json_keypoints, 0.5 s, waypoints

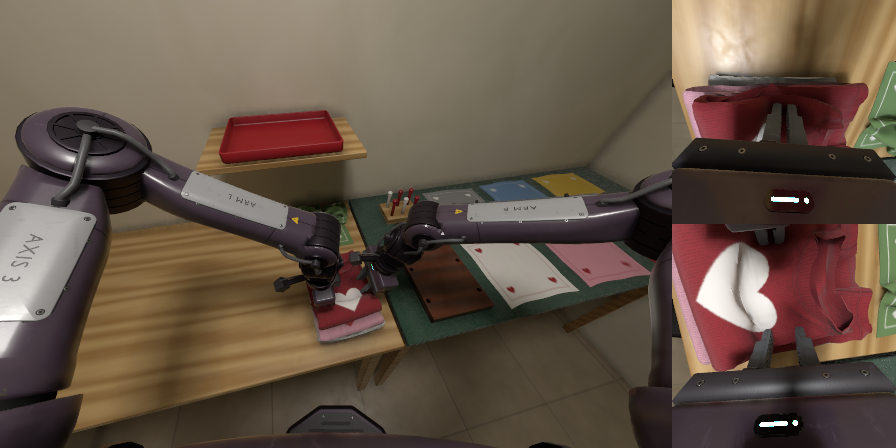R 460 -76 76, 11 33 -94, 96 22 18, 28. L 429 40 74, 17 4 -99, 96 22 17, 7. Base. Head 0 45. Camera 136 -1 642, 70 0 -71, 0 -100 0
{"right": {"points": [447.9, -115.2, 189.1, 437.4, -81.2, 72.0, 483.5, -70.6, 80.9]}, "left": {"points": [408.9, 34.9, 192.4, 441.8, 42.5, 76.4, 416.3, 36.6, 71.9]}, "base": [0.0, 0.0, 0.000], "head": [0.001, 0.787]}

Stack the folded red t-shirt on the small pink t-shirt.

{"right": {"points": [464.6, -108.2, 188.1, 436.9, -78.9, 69.3, 507.4, -62.3, 79.5]}, "left": {"points": [427.2, 42.6, 191.3, 479.0, 54.5, 77.6, 408.3, 37.8, 67.3]}, "base": [0.1, 0.0, 0.000]}
